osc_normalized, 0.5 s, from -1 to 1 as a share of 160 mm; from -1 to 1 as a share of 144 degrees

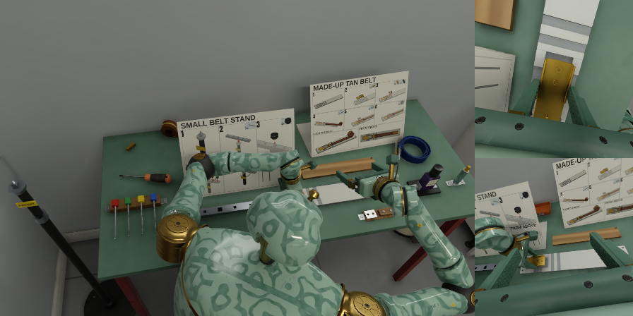R 511 -140 294, 64 58 -50, 66 -75 -2, 110. L 507 29 49, 12 -16 -98, -81 -58 0, 46. Base. Camera -253 -62 1188, 57 24 -79, 42 -91 3

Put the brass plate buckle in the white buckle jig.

[0.000, 0.000, 0.000, 0.000, 0.000, 0.000, -1.00, 0.021, -0.030, -0.010, 0.001, 0.001, -0.001, 0.35, 0.000, 0.000, 0.000]
